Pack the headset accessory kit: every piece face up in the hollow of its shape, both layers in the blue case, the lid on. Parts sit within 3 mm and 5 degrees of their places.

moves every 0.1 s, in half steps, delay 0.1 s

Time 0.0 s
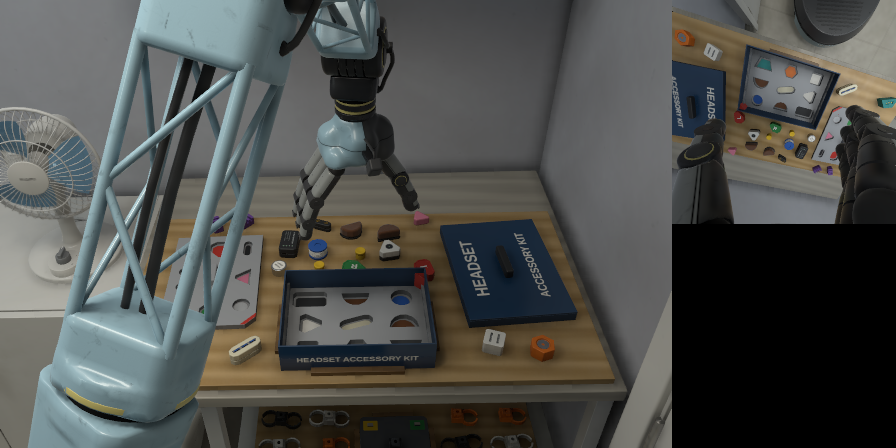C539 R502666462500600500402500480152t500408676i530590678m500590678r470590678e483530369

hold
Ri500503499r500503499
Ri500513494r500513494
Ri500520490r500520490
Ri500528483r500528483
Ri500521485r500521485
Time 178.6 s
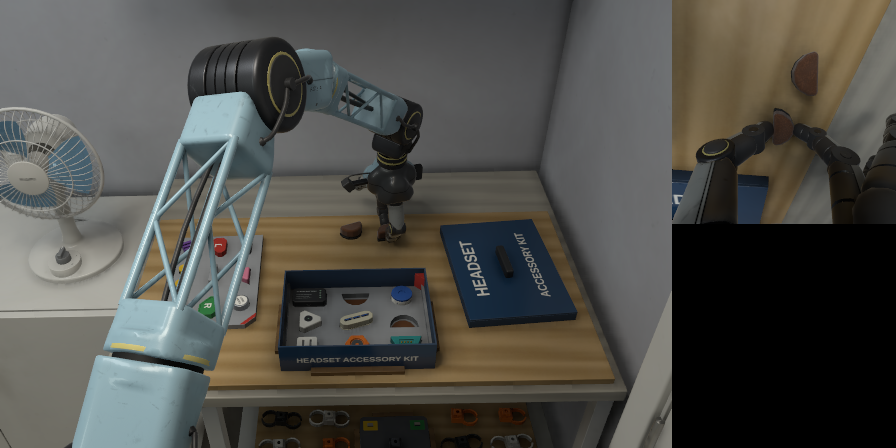C539 R520727526499600509478491597024t500475677i530626655m500522679r470626656e467598436

R499454492
R502436459500504500500e484442470
R503440422498508501500e481422454
R505448393498510501500e480412441
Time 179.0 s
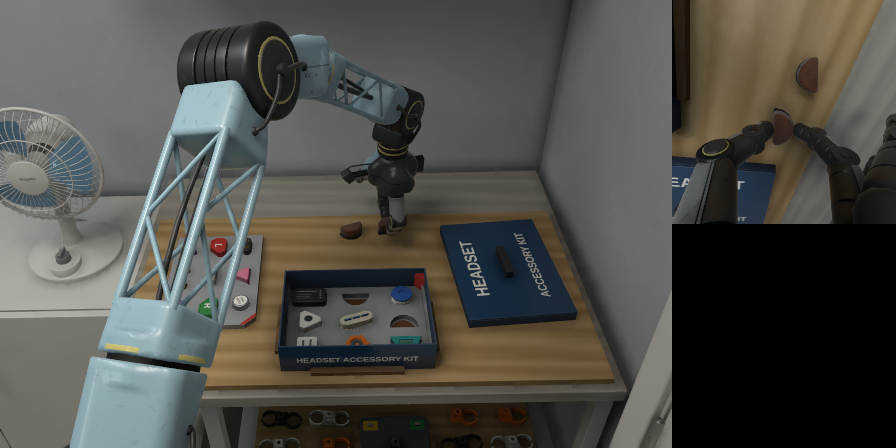C539 R520718521499600509480491597024t500474677i530626655m500522679r470626656e466592433

R506458378498512501500
R506466372497514499500
R506470372496514500500
R506484372496514500500
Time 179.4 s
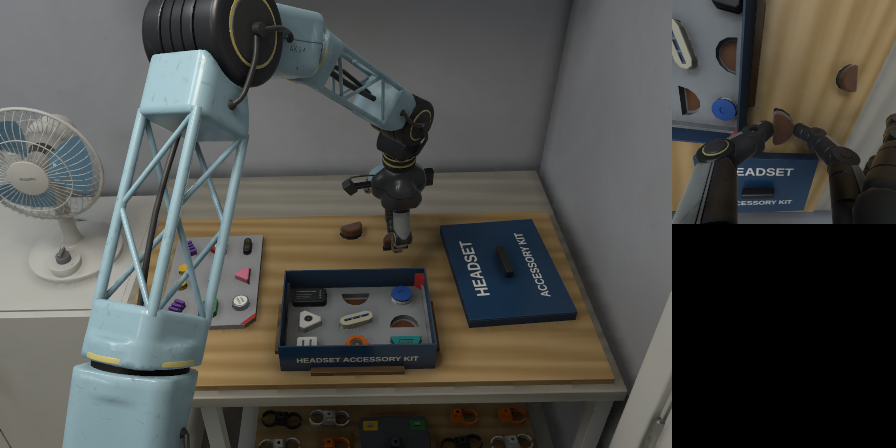C539 R522709496500600509488491599024t500474677i530626655m500522679r470626656e463573420

R507500371496514501500
R507516376494512502500
R505524387494512502500e501474468
R502526414496510500500
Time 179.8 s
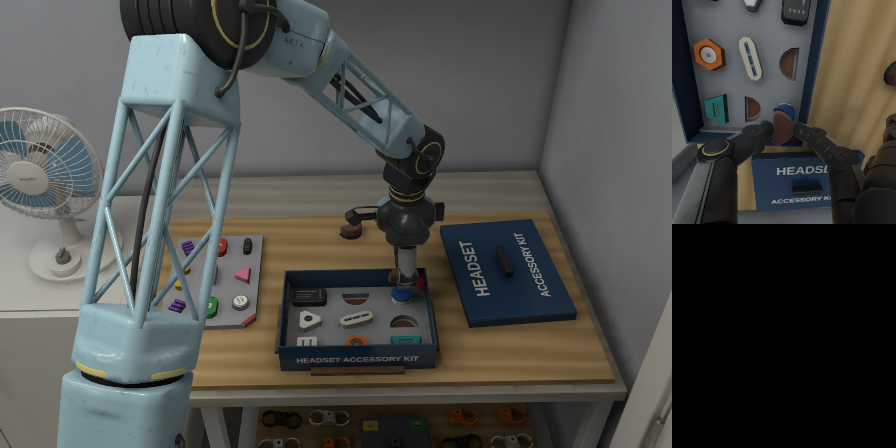C539 R523710470500600507498493600024t500474677i530626655m500522679r470626656e463562407

R502520442
R502510471
hold
R500500500
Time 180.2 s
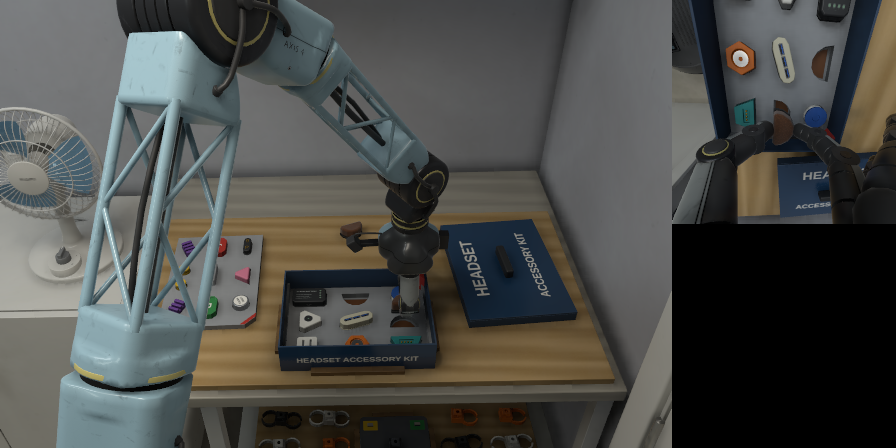C539 R523713459501600506501494600024t500474677i530626655m500522679r470626656e463559404

hold
R502502499
R500514500503500501500
R500528500506500500500
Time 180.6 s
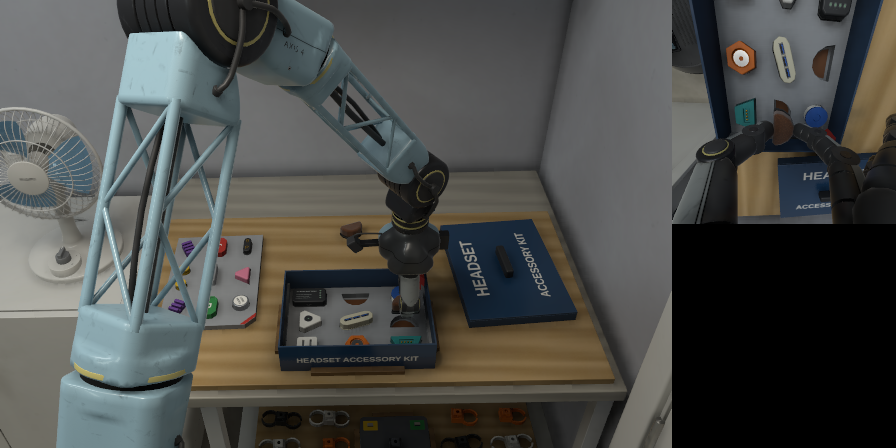C539 R523714459501600506501494600024t500474677i530626655m500522679r470626656e463559404

R502536499506498500500
R499536498504498500500
R499530498
R500520500
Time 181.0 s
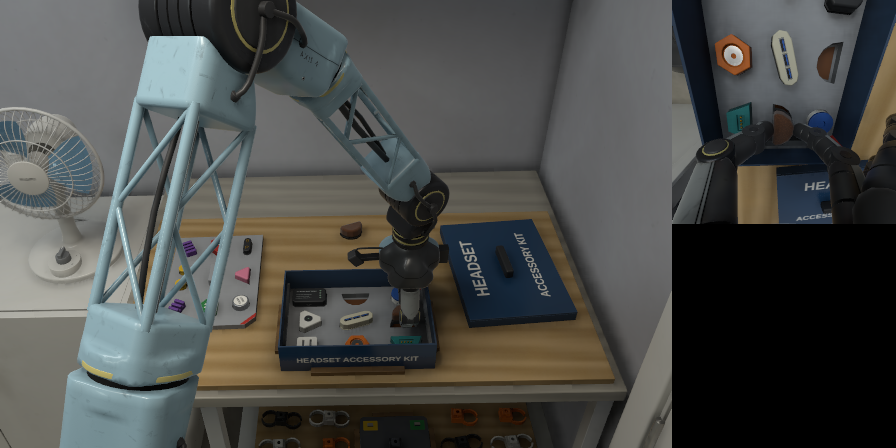C539 R523721459500600509500491600024t500474677i530626655m500522679r470626656e468561405

R500508500
R500502500
hold
hold
Rt500500499m500498499r500501499
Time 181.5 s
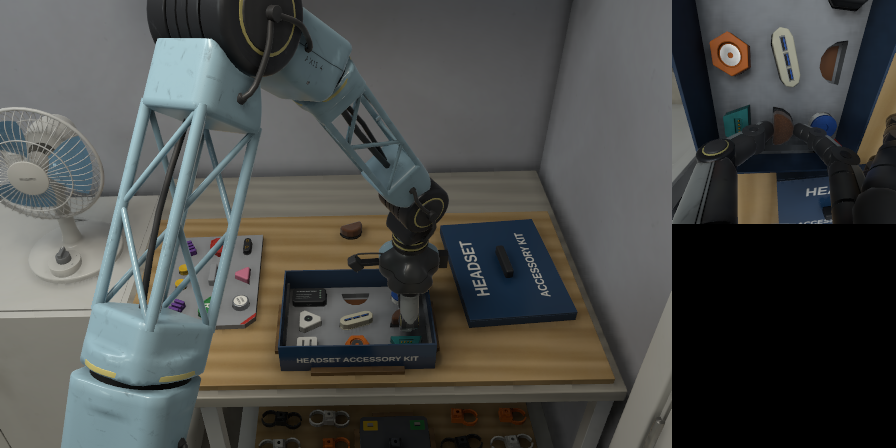C539 R523723459500600509500491600024t500474677i530626655m500522679r470626656e469563406

Rt500501500m500499500r500501500
Rt500499500m500501500r500501500
hold
Rt500499500m500501500
Rt500499500
Rt500495499m500505499
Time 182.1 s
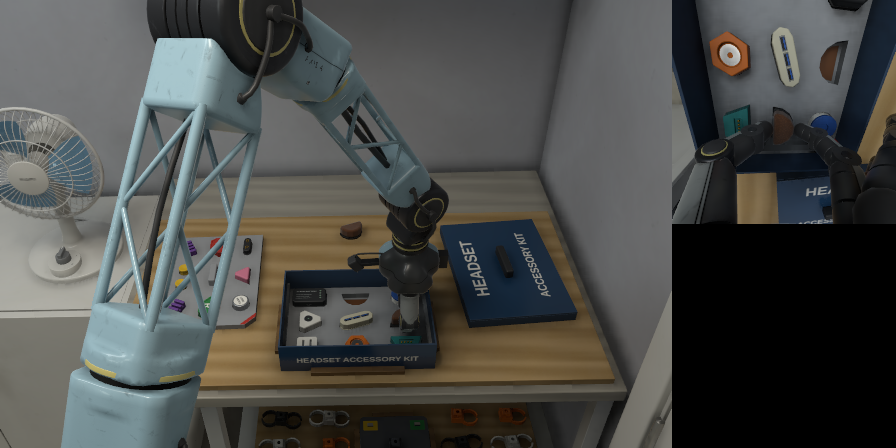C539 R523723459500600510500490600028t500473677i530626655m500524680r470627655e469563406

Rt500494499i500499501m500506499r500499501
Rt500496499m500505499
Rt500499499m500502499r500498501
Rt500501500i500499501
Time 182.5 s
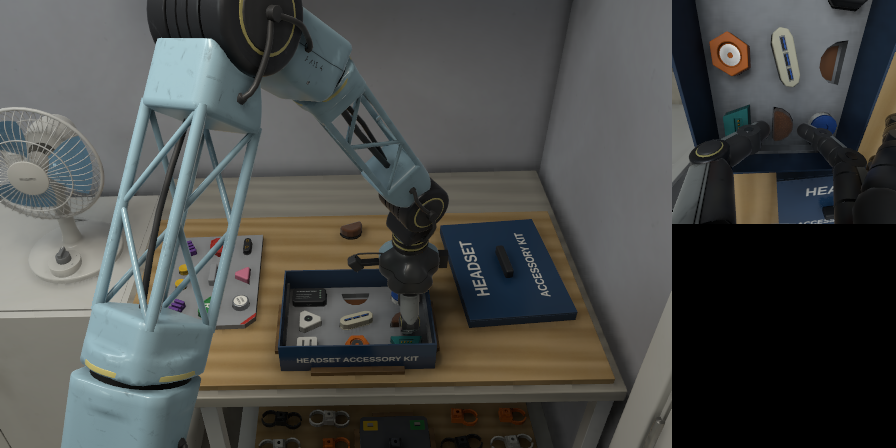C539 R523723459500600510500490600038t500468676i530626656m500529679r470626656e469563406

Rm500499500
hold
Rr500501500
hold
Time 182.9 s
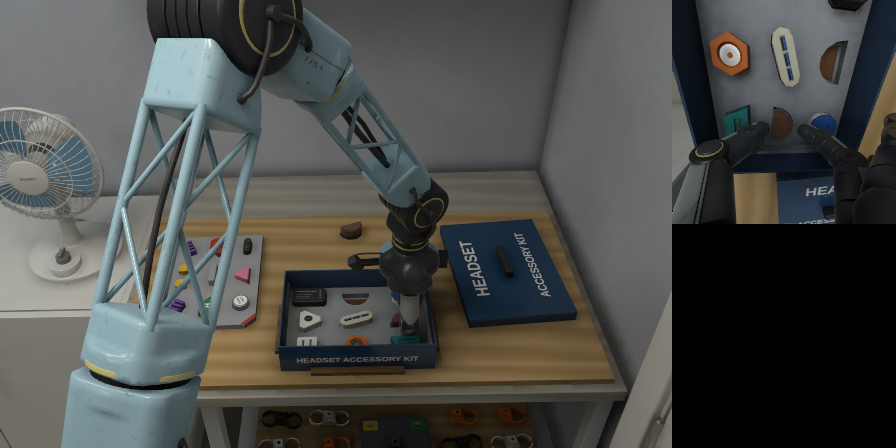C539 R523723459500600510500490600037t500469676i530625657m500529678r470624656e469563406

hold
hold
hold
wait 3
R500480500
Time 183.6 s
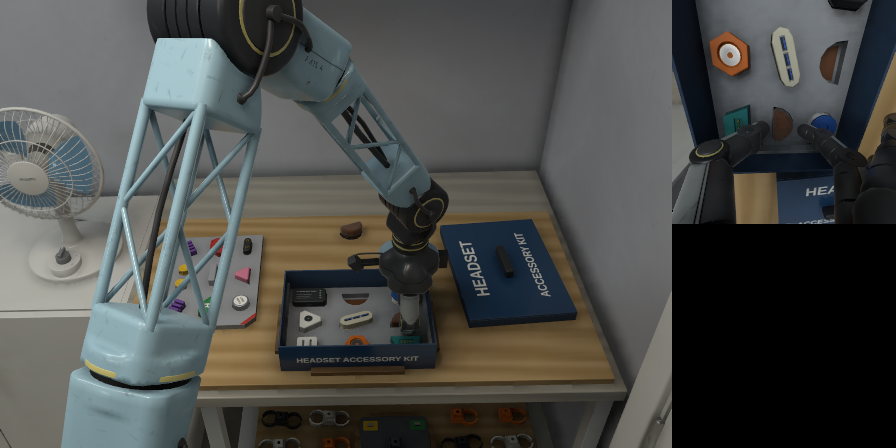C539 R523723459500600510500490600036t500469676i530625657m500529678r470625657e469563406

R500458500
R498436507501494497500
R495432521500484496500
R487442556504458492500
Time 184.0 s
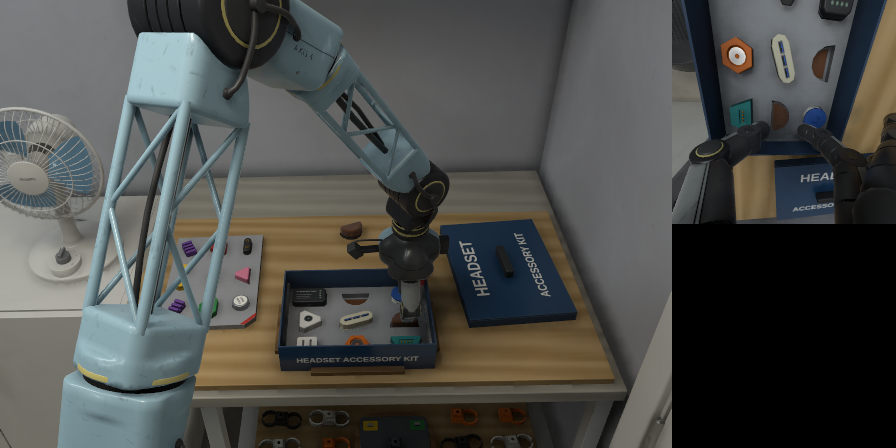C539 R523713460501599510497490599036t500469676i530625657m500529678r470625657e466559402

R480460589506432487500
R479478608509418484500
R477490615511414485500e520516518
R477502615515412488500
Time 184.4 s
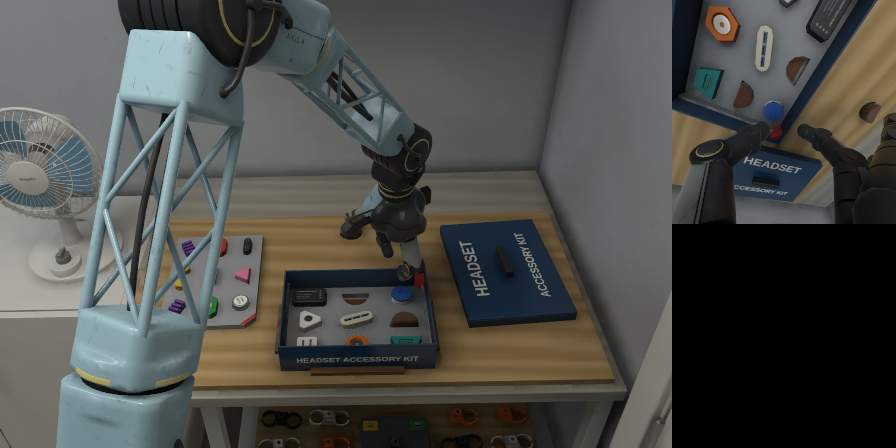C539 R520706479504599516450488586036t500469676i530625657m500529678r470625657e465557401

R479512615517412489500
R480520612521412492500
R480522612522412496500
R483524613523412500500
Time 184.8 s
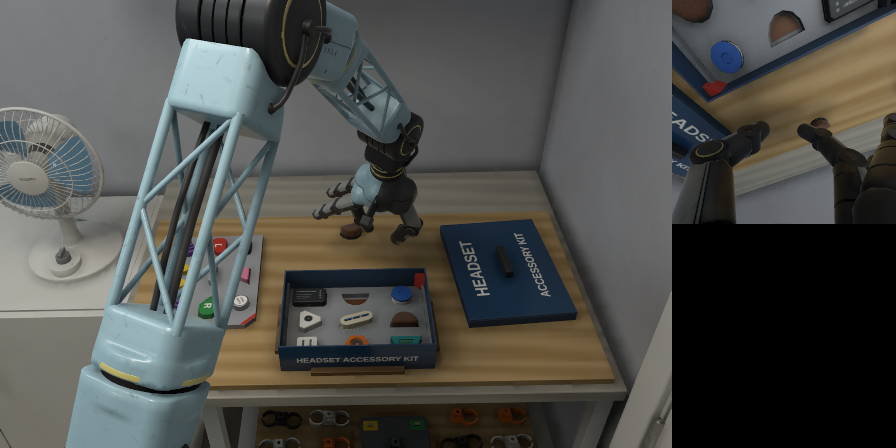C539 R515709502497596527408487538036t500469676i530625657m500529678r470625657e476564406

R484526613522416502500
R485526604521422505500e599596531
R486528593518430508500e579602539
R488532566514450508500e554586535
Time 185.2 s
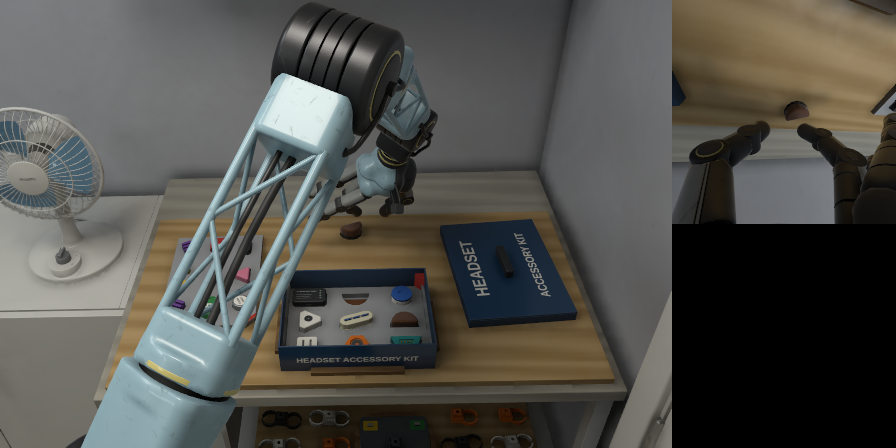C539 R511714525478592531404484478036t500469676i530625657m500529678r470625657e496580412

R495536538508472505500
R497526514505488502500
hold
R500502500
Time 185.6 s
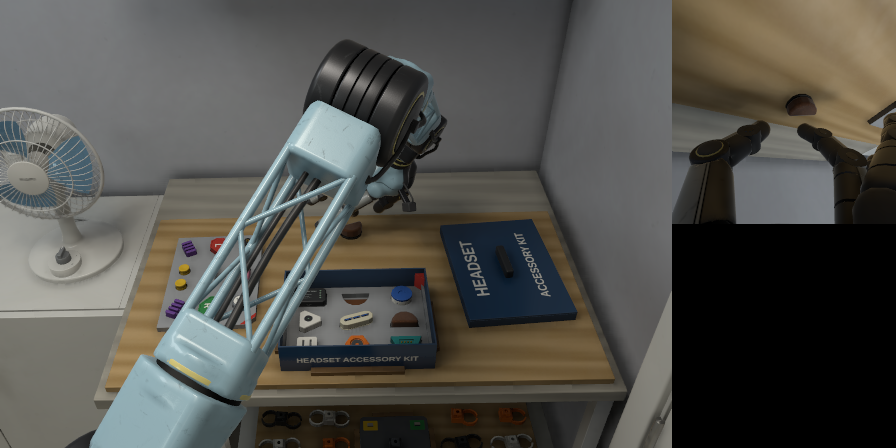C539 R509719532469590530410483459036t500469676i530625657m500529678r470625657e503594418

hold
Rt500506500i500502499m500507500r500502498
Rt500515498m500512502
Rt500515498m500512502r500502498
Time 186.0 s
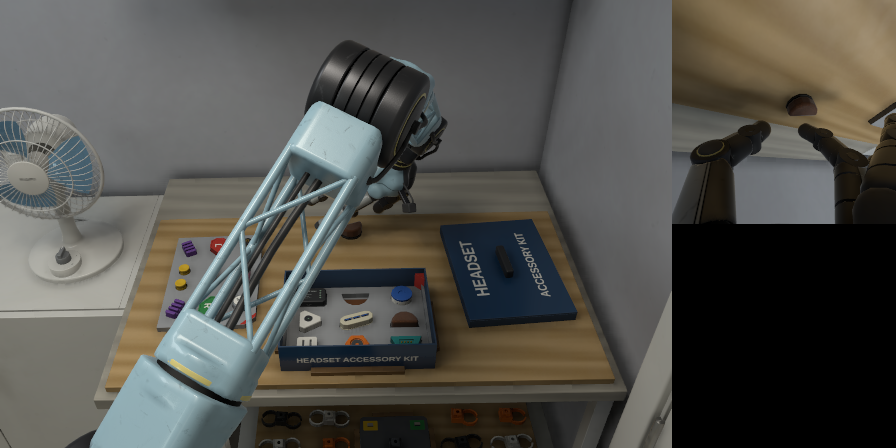C539 R510720532469590531410483459037t500472676i530626656m500532679r470626656e504594417

Rt500515497i500501499m500512501r500503497
Rt500514497i500502498m500513501
Rt500514496m500513500
Rt500511497m500513500
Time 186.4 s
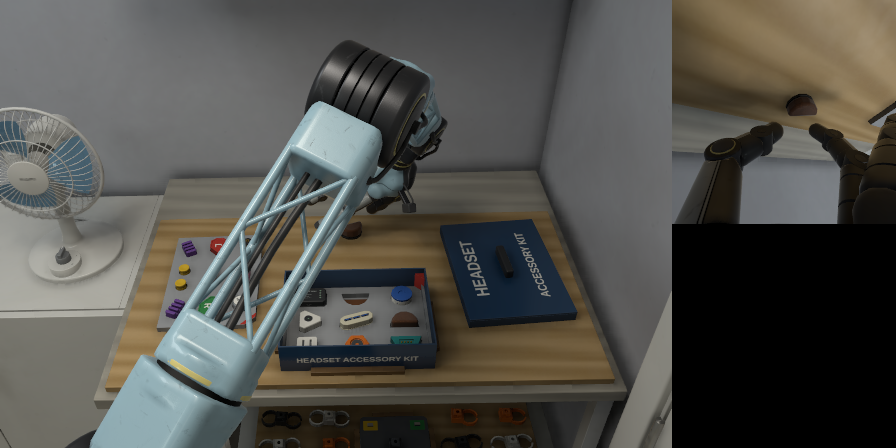C539 R510719532469590531410483459035t500489673i530626656m500548681r470627655e504594417

Rm500513500
Rt500503499i500502498m500513499r500501499
Rm500513499
Rm500513498
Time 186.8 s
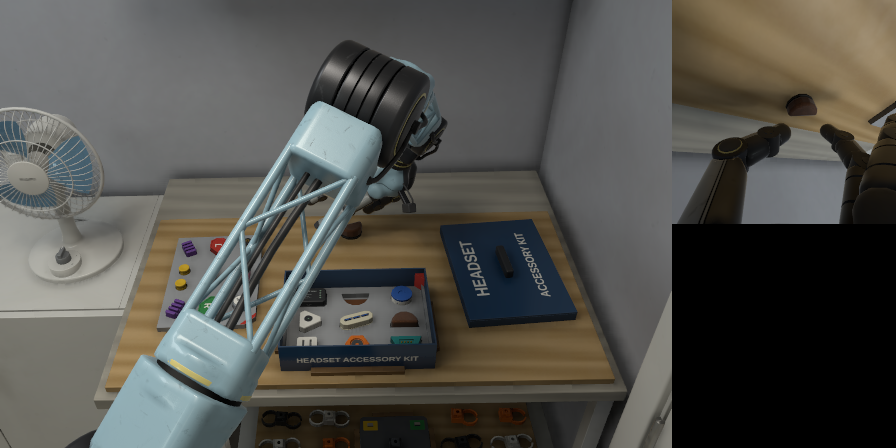C539 R510719532469590531410483459043t500497671i530627655m500563680r470627655e504594417

Rm500511498
hold
R500502500
R498520501
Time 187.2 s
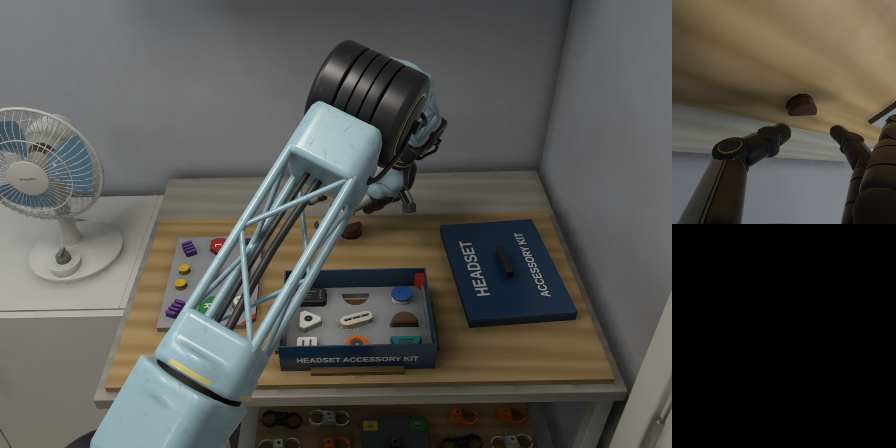C539 R510720532469590531410483459055t500497671i530627655m500576678r470627655e504594417

R498544501500498500500
R498554501500496500500
R501546502
R500526500
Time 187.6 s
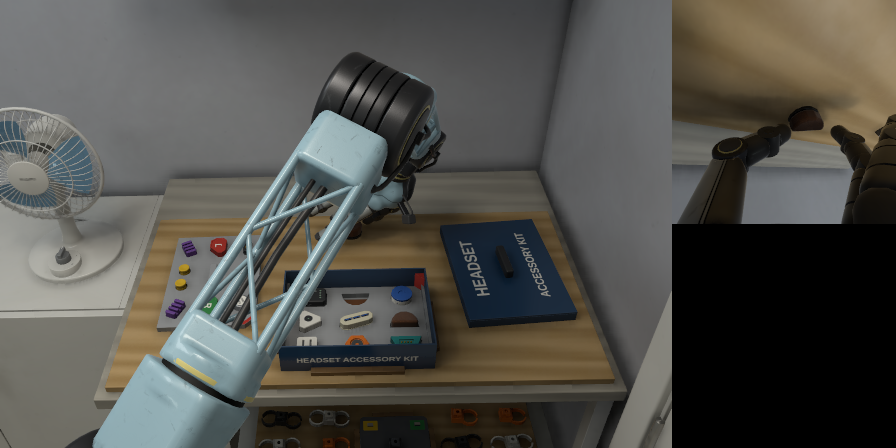C539 R509728532468590530411483458055t500497671i530627655m500576678r470627655e505599419

R500510500
hold
Rt500499501
Rm500495500
Rt500508495
Rt500509494m500495500
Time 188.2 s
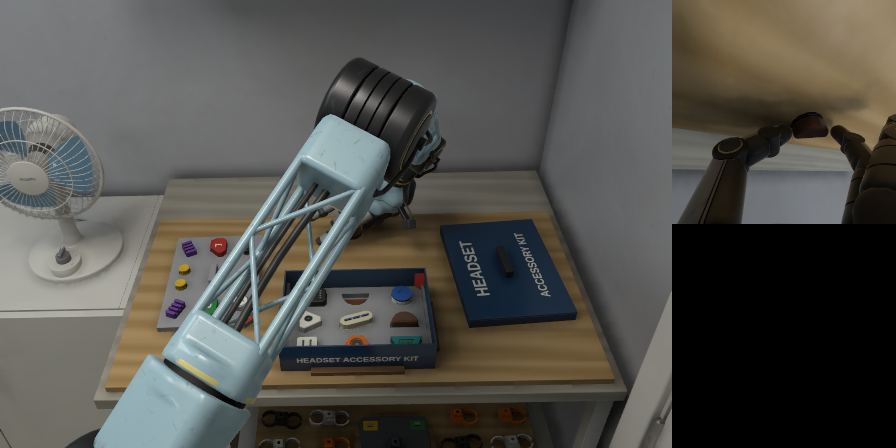C539 R509730532469590530411483458054t500498670i530627655m500575678r470627655e506601420

Rm500496500
Rt500505497m500495500
Rt500505497m500493500
Rt500506497m500490501
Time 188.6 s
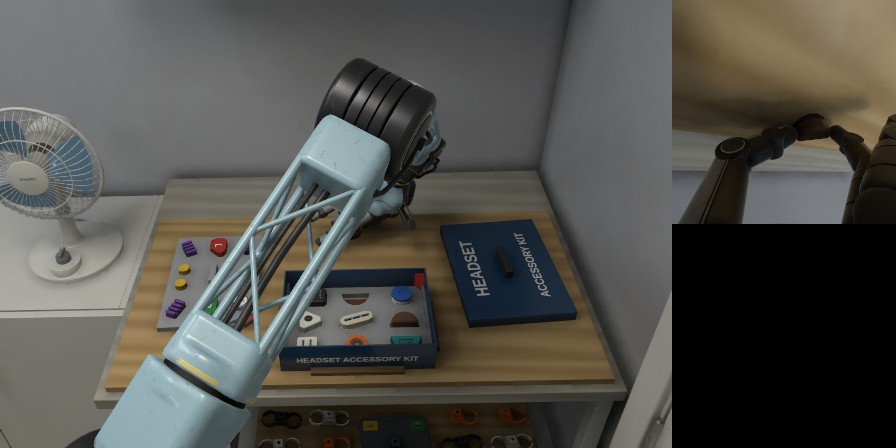C539 R509730532469590530411483458045t500505666i530627655m500573678r470627655e506601420

Rm500487502
Rt500505497
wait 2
R499478498
R500454494500502500500
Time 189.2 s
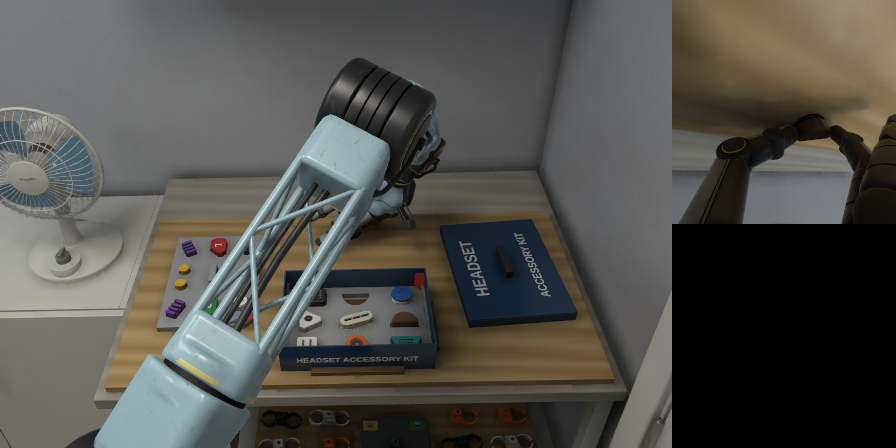C539 R509730532469590530411483458043t500505666i530627655m500572678r470627655e506601420

R502434471500506500500
R502434442501512502500
R502446409501518502500e492406428
R504460385499520503500
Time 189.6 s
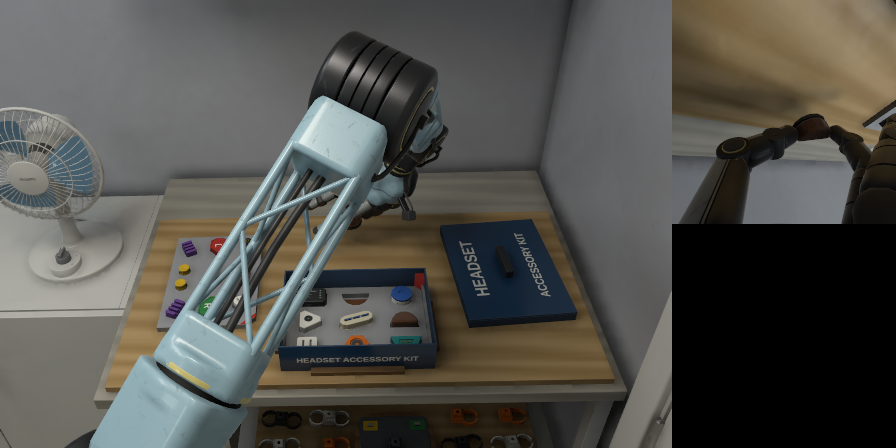C539 R510718524470590533408483464043t500505666i530627655m500572678r470627655e505590413

R503468377499522503500
R504470375499524503500
R504476375499524503500
R502486375497524503500
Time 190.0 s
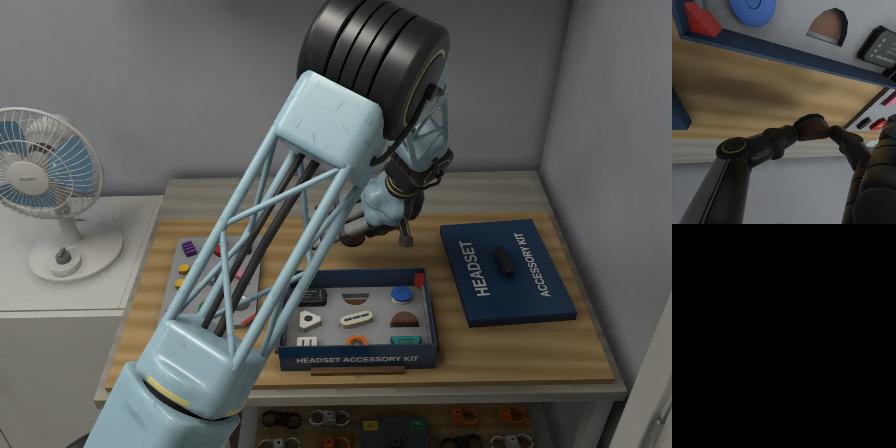C539 R511711499475589538404482480043t500505666i530627655m500572678r470627655e504571395

R506506385497522503500e496456431
R504522402499518503500
R503536439498510501500
R503538473498504501500
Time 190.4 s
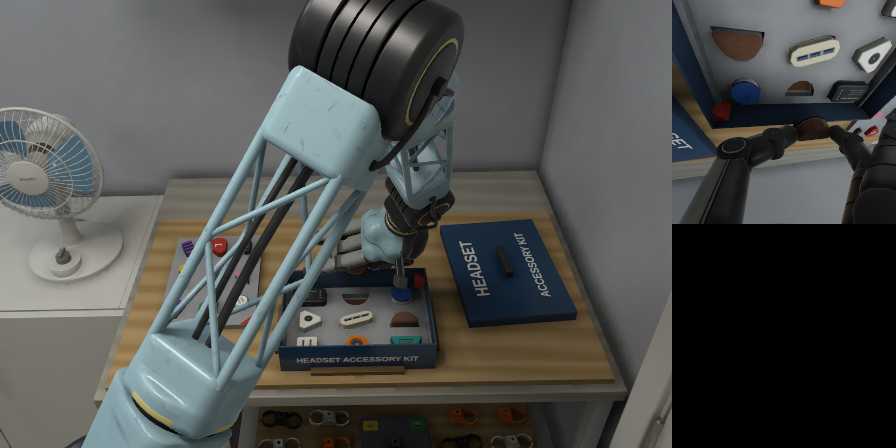C539 R511713477480589541402481494043t500505666i530627655m500572678r470627655e504562379

R499526496
R500510500498500501500
R499500498
R500500500
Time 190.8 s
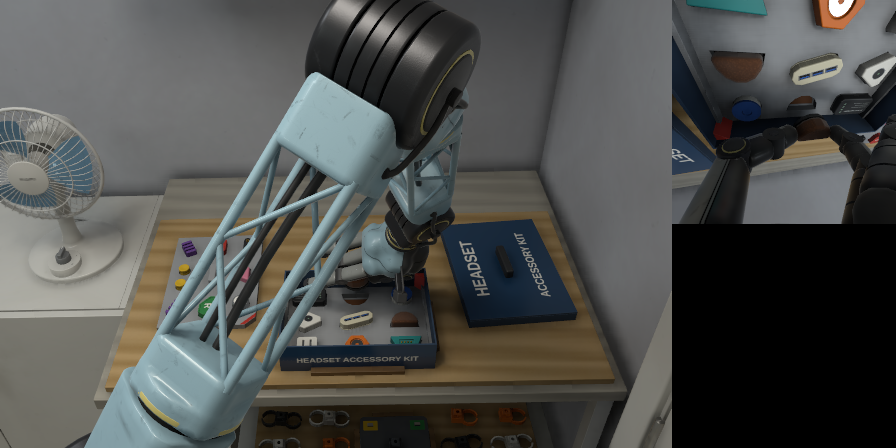C539 R512717475480589540402480495043t500505666i530627655m500572678r470627655e507564379

hold
hold
R498514501
R500530500
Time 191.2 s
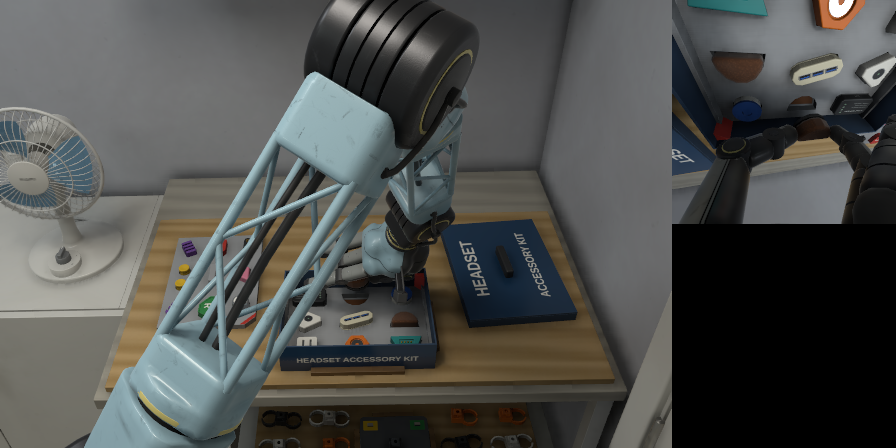C539 R512717475480589540402480495043t500505666i530627655m500572678r470627655e507564379

R500540500501502502500e539530502
R500536500e539530501
R502528499
R498520501
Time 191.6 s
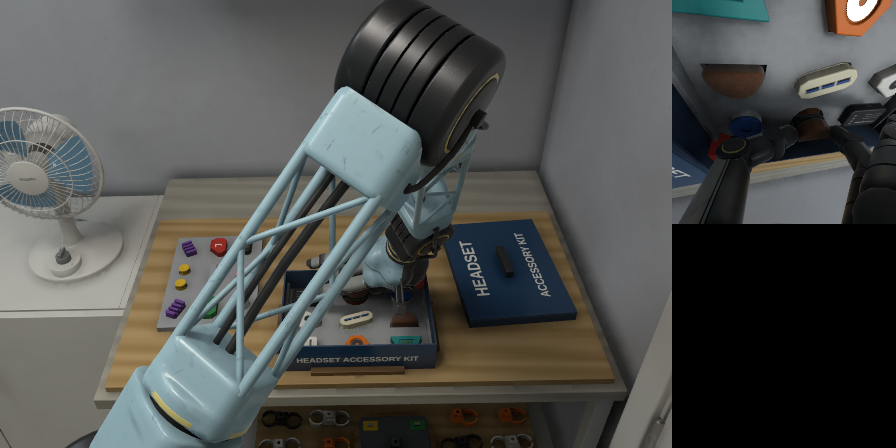C539 R512725475480589541402479496043t500505666i530627655m500572678r470627655e513569380

R500510500
hold
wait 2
Rt500493504m500505500
Rt500489507
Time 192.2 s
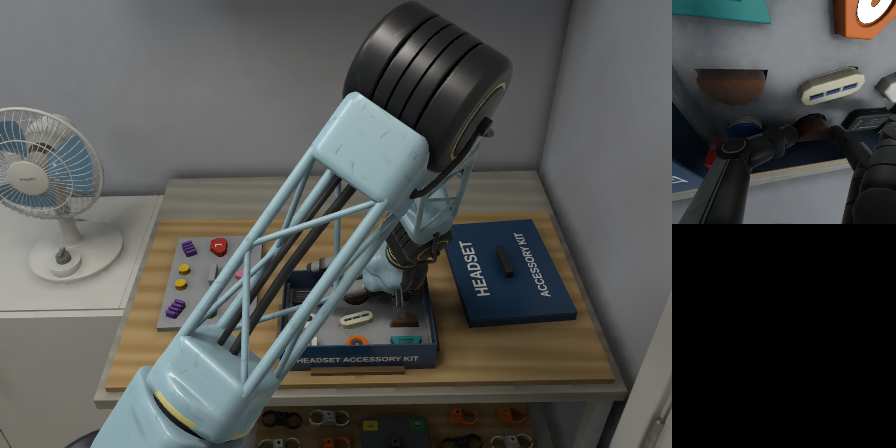C539 R512727475480589541402480496043t500505666i530627655m500572678r470627655e515571381

Rt500484509m500505500
Rt500482509m500505500
Rt500481509m500502500
Rt500481509
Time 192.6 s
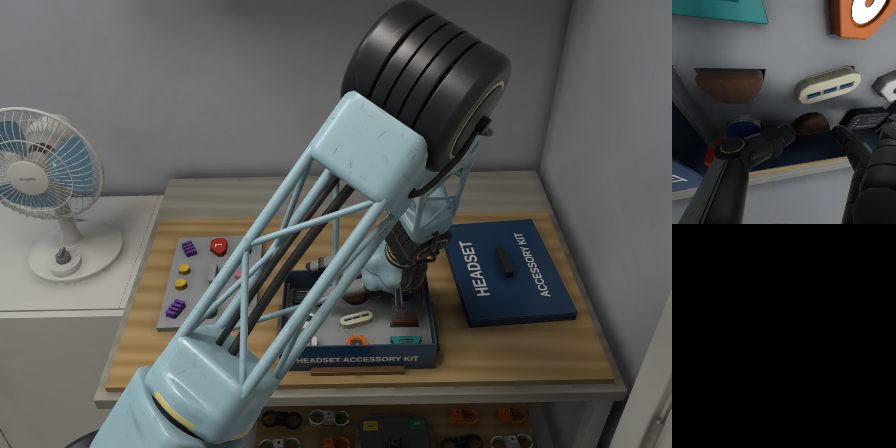C539 R511726475480589541402479496053t500501668i530627655m500578678r470627655e515570381

Rt500483508m500499500
Rt500485507
Rt500487507
Rt500490506
Rt500492505
Rt500494504
Rt500495503
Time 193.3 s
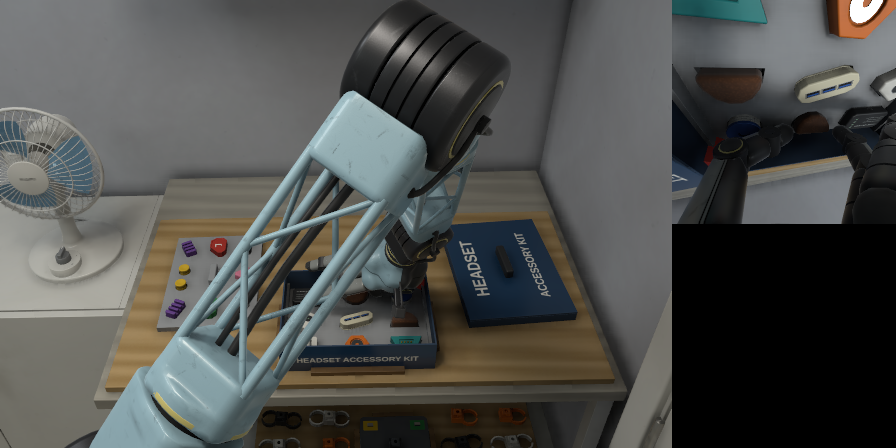C539 R511726475479589541402479496055t500500669i530627655m500579678r470627655e515570381

Rt500496503
Rt500496502
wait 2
R500484500t500494503
R497462499499502498500
